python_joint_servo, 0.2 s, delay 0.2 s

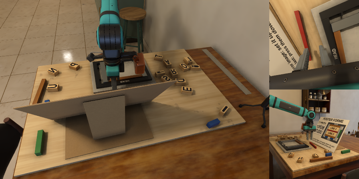R joints -9 5 102 0 73 -91, 688 97 83, -1 0 -100, -98 -18 0, 28. Camera 1215 202 593, -70 -2 -71, -6 100 3
arm.servo_j([-0.153, 0.085, 1.787, 0.004, 1.271, -1.596])
arm.gripper.move(0.028)

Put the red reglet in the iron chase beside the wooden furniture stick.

arm.servo_j([-0.127, 0.129, 1.734, -0.002, 1.276, -1.576])
